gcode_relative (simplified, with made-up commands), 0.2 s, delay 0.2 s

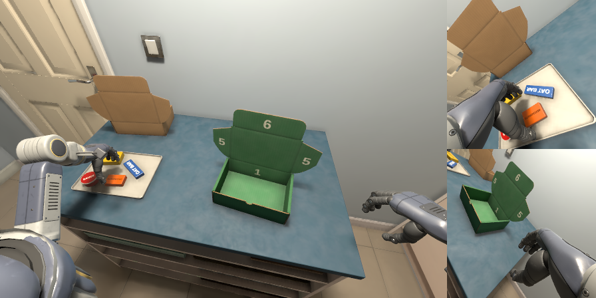R 380 -296 1027, 18 10 -98, 87 45 21, 49, tips 15 15 124, 21 79 125, 4 79 126, -12 79 122, -28 81 109. L 444 495 942, 0 0 -100, -98 -19 0, 84, tips 15 3 124, 21 -96 126, 4 -97 125, -12 -97 122, -27 -95 107. Base. Head 12 45. Camera 112 17 1464, 69 15 -71, 21 -98 0

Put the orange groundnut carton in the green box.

T1 G91 G1 X0.0 Y0.0 Z0.0 A0.0 B0.0 C0.0 S48.8
T2 G91 G1 X0.4 Y0.1 Z-32.9 A0.0 B0.0 C-0.7 S74.6
T2 M100 (thumb) 0.0 -2.5 0.0
T2 M100 (index) 0.0 2.0 0.0
T2 M100 (middle) 0.0 3.4 0.0
T2 M100 (ring) 0.0 2.9 0.0
T2 M100 (little) 0.4 4.4 1.7
